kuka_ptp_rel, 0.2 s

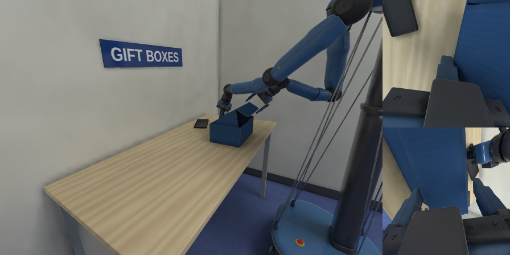R joints -33 -12 124 -24 -71 -58, 466 -63 225, 73 2 -69, 69 1 73, 94. L joints -23 43 38 4 -58 -69, 692 -57 129, 34 -20 -92, -94 -2 -34, 0. Torso joints 795. Base. Camera 156 1139 471, 53 -79 -31, -83 -55 -4

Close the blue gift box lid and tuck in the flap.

R: PTP_REL {A1 -0.90, A2 -0.82, A3 2.14, A4 -0.41, A5 -1.55, A6 0.23}
R: GRIP(94.0)
L: PTP_REL {A1 0.00, A2 0.03, A3 -0.07, A4 0.00, A5 0.03, A6 0.00}
